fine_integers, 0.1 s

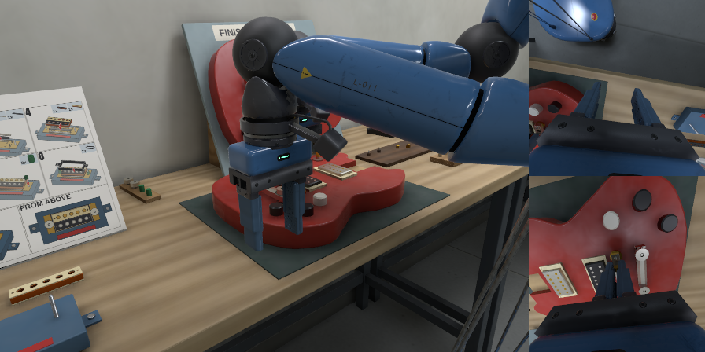R 460 97 89, 0 0 -100, 17 98 0, 9. L 319 309 100, 0 0 -100, 17 99 0, 55. Base. Camera 13 624 340, 67 -66 -35, -71 -70 -5
45950,9682,8873,-2743,-31271,29,854,31853,30947,10045,-2695,-31290,-21,5522,0,0,0

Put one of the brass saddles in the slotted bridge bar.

45983,9697,8009,-2753,-31281,12,567,31854,30936,10049,-2694,-31290,-24,5521,-8,5,3
